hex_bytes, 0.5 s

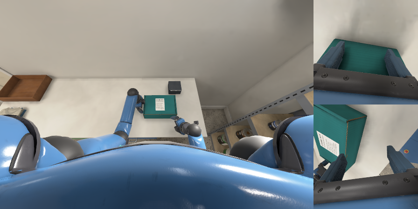R 137 747 224, -25 86 44, 43 50 -75, 93. L -128 835 402, 17 99 0, -1 0 100, 93. Base. Head 0 63. Camera 897, 0 89 46, 100 0 0

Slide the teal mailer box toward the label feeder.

8008008008008008000315407D787B800800800040800800800800800
